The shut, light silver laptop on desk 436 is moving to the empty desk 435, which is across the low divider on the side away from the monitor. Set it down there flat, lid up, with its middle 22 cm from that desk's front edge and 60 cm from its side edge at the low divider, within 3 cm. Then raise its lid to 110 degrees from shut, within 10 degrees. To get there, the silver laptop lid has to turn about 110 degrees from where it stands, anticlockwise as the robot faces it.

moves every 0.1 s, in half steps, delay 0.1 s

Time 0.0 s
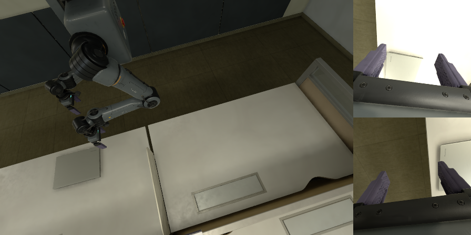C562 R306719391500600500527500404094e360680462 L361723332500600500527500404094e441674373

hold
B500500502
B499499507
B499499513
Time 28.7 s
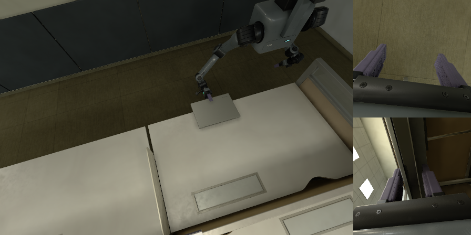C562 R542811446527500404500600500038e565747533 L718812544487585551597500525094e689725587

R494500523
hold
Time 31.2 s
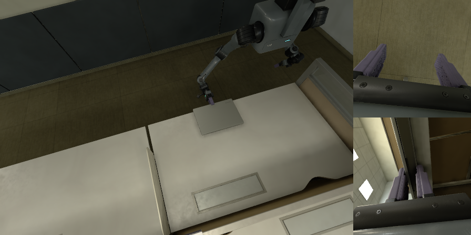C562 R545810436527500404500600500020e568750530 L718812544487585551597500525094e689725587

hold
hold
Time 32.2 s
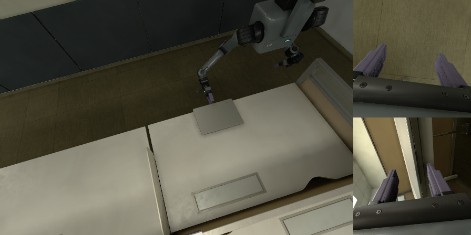C562 R544805441526524407494597523056e576745540 L718812544487585551597500525094e689725587

R505486480515500505500e517502501
R505494476
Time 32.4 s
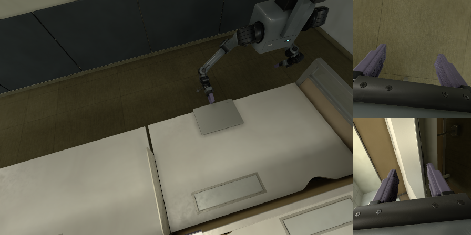C562 R545802439525534409491594532056e579744542 L718812543487585551597500525094e689725587

R512500459500500500500
R518500442
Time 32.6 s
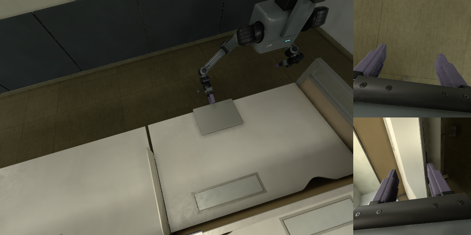C562 R545802436525535410490594533056e580745541 L718812544487585551597500525094e689725587

R523498427
R527498418
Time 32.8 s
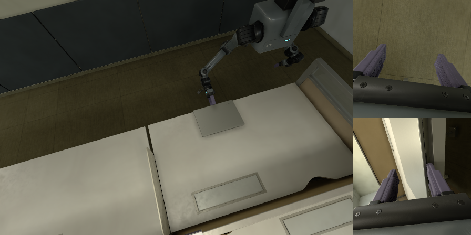C562 R546802432525536410490593534056e580746539 L718812545487585551597500525094e689725587

R526498420
R525500423
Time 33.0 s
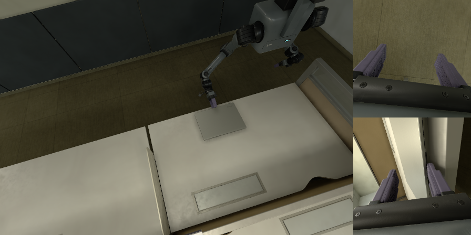C562 R548802424525536410490593534056e580749536 L718812544487585551597500525094e689725587

R521500430e503526460
R519500436e505524460
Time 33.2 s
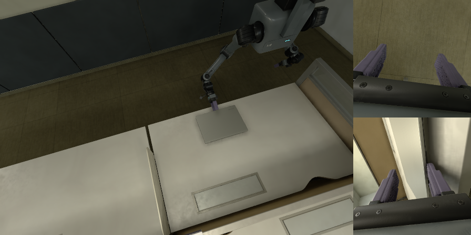C562 R550802418525536410490593535056e580751533 L718812544487585551597500525094e689725587

R517498448
R513498462
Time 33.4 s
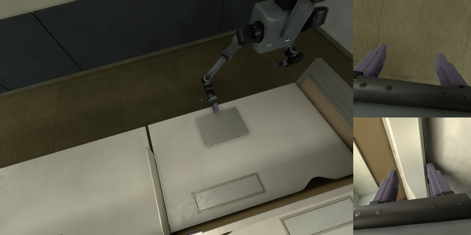C562 R551802413525536410490593535056e580753529 L718812544487585551597500525094e689725587

R509498476
R508496484
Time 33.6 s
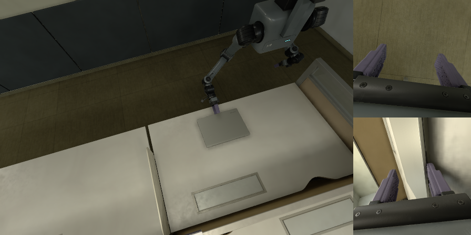C562 R552802411525536410490593535056e580754527 L718812544487585551597500525094e689725587

R505494489
R503492493
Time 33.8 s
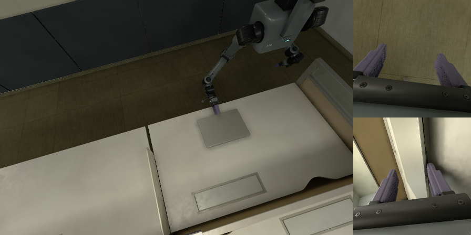C562 R552802410525535410490594534057e580754527 L718812544487585551597500525094e689725587

R503488493
R503486493
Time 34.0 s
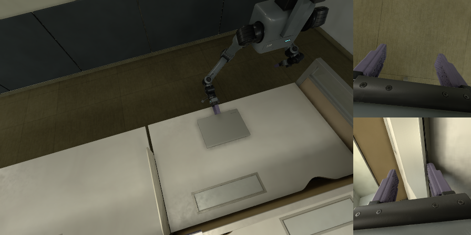C562 R552802410525535410491594534057e580754527 L718812544487585551597500525094e689725587

R503484493
R503482493
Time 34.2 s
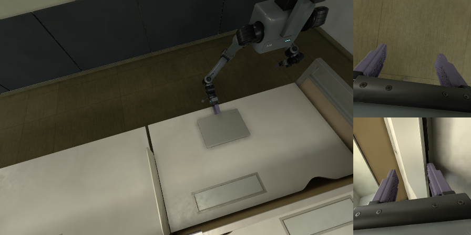C562 R552800410525535410491594534057e581754527 L718812544487585551597500525094e689725587

R502474492
R502464490
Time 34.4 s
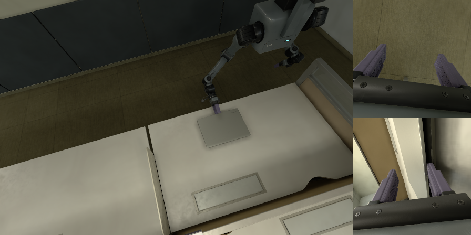C562 R553799410525535410491594534057e581754527 L718812544487585551597500525094e689725587

R503454488
R503452488
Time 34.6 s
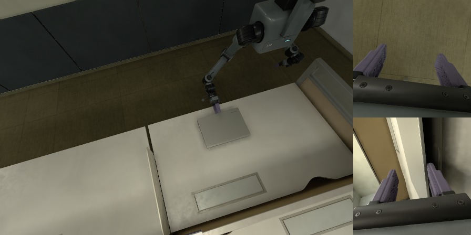C562 R553796409525535410491594534057e581754528 L718812544487585551597500525094e689725587

R502468490
hold
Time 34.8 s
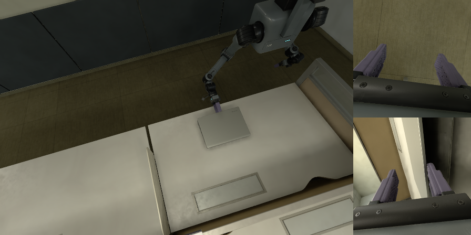C562 R553790408525535410491594534057e580753529 L718812544487585551597500525094e689725587

hold
R503472488
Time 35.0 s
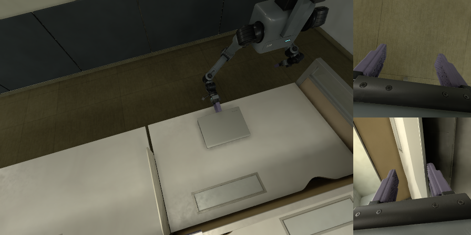C562 R553790408525535410491594534057e580753529 L718812544487585551597500525094e689725587

R506446478e501504494
R509426467e496508485
